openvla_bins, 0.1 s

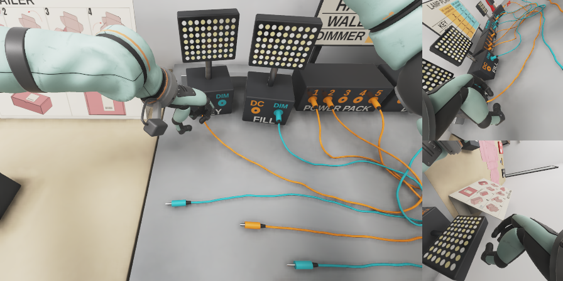R -9 -274 383, 7 5 100, -99 -11 8, 7, tips 15 25 89, 15 53 90, 6 37 62. L -34 -30 427, 0 60 80, -80 48 -36, 10, tips 15 -23 91, 15 -56 91, 6 -36 62. Base. Head 0 34. Camera 1203, 0 -61 -79

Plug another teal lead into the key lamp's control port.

125 126 128 128 127 126 2 129 134 126 129 123 125 129 128 127 125 135 124 127 109 106 33 128 128 128 128 128 128 128 128 128 128 128 128 128 128
